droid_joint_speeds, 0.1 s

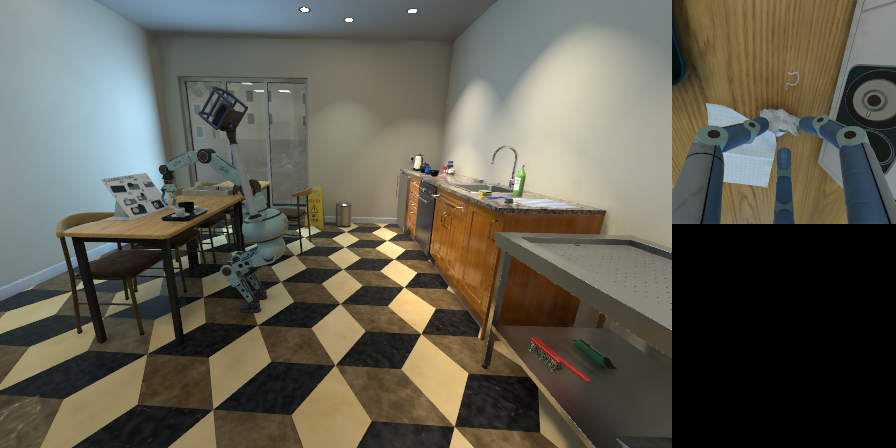R joints 6 36 65 1 66 20, 603 -64 49, 0 -1 -100, 90 -44 0, 40, tips 0 -28 146, 24 14 147, -24 14 147. Torso joints 93. Base. Camera -691 1984 493, 2 -96 -27, -100 -3 2

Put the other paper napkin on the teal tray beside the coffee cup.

[-0.05, 0.04, 0.08, -0.01, -0.12, 0.05, 0.72, 0.000, 0.000, 0.000, 0.000, 0.000, 0.000, 0.000, 0.000, 0.000, 0.000, 0.000, 0.000, 0.00]
